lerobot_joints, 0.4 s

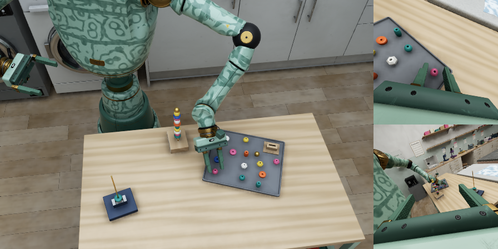R joints 24 55 -39 121 146 -49 124, 344 -83 317, 2 100 -7, 99 -3 -14, 110. L joints 34 76 -84 101 10 -54 -49, 385 512 42, 61 35 -71, 51 -86 1, 37. Torso joints 473. Base. Camera 1075 565 1204, -59 -14 -80, -23 97 0
{"right_j1.pos": 23.6, "right_j2.pos": 54.7, "right_j3.pos": -39.5, "right_j4.pos": 120.5, "right_j5.pos": 145.8, "right_j6.pos": -49.4, "right_j7.pos": 123.9, "right_grip.pos": 100, "left_j1.pos": 34.0, "left_j2.pos": 75.6, "left_j3.pos": -84.4, "left_j4.pos": 101.2, "left_j5.pos": 9.6, "left_j6.pos": -54.0, "left_j7.pos": -49.4, "left_grip.pos": 33, "t1.pos": 473.1, "forward.pos": 0.0, "left.pos": 0.0, "turn_left.pos": 0.0}

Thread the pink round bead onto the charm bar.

{"right_j1.pos": 23.6, "right_j2.pos": 54.7, "right_j3.pos": -39.5, "right_j4.pos": 120.5, "right_j5.pos": 145.8, "right_j6.pos": -49.4, "right_j7.pos": 123.9, "right_grip.pos": 100, "left_j1.pos": 32.8, "left_j2.pos": 73.3, "left_j3.pos": -84.6, "left_j4.pos": 97.9, "left_j5.pos": 7.2, "left_j6.pos": -53.0, "left_j7.pos": -47.8, "left_grip.pos": 33, "t1.pos": 473.2, "forward.pos": 0.3, "left.pos": -0.1, "turn_left.pos": 0.0}
